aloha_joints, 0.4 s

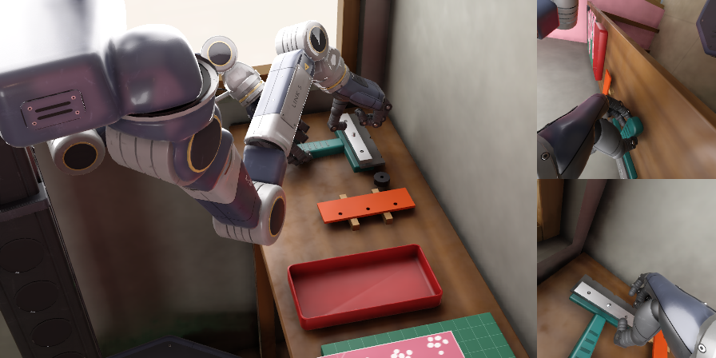R joints -38 35 -9 78 -25 -91 51, 503 74 864, 0 -1 -100, 98 -18 0, 28, tips 16 17 107, 16 78 109, 6 44 74, -10 40 66, -21 39 60. L joints -9 -11 10 117 39 -75 -111, 399 115 822, 64 2 -76, 10 99 11, 27, tips 15 -25 124, 24 -67 125, 6 -66 125, -10 -43 56, -22 -42 51. Torso joints 572. Base. Camera -40 -807 1638, 28 70 -66, 92 -40 -3
[-0.155, -0.195, 0.173, 2.041, 0.676, -1.316, -1.943, 0.28, 0.015, -0.025, 0.124, 0.024, -0.067, 0.125, 0.006, -0.066, 0.125, -0.010, -0.043, 0.056, -0.022, -0.042, 0.051, -0.658, 0.615, -0.152, 1.367, -0.441, -1.592, 0.883, 0.30, 0.016, 0.017, 0.107, 0.016, 0.078, 0.109, 0.006, 0.044, 0.074, -0.010, 0.040, 0.066, -0.021, 0.039, 0.060, 0.572, 0.000, 0.000, 0.000]

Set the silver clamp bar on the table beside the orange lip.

[-0.155, -0.195, 0.173, 2.041, 0.673, -1.317, -1.943, 0.12, 0.018, -0.059, 0.111, 0.022, -0.049, 0.119, 0.006, -0.050, 0.119, -0.010, -0.043, 0.056, -0.021, -0.041, 0.051, -0.657, 0.594, -0.154, 1.362, -0.441, -1.559, 0.891, 0.23, 0.017, 0.022, 0.106, 0.017, 0.071, 0.107, 0.006, 0.043, 0.073, -0.010, 0.040, 0.065, -0.021, 0.039, 0.060, 0.572, 0.000, 0.000, 0.000]
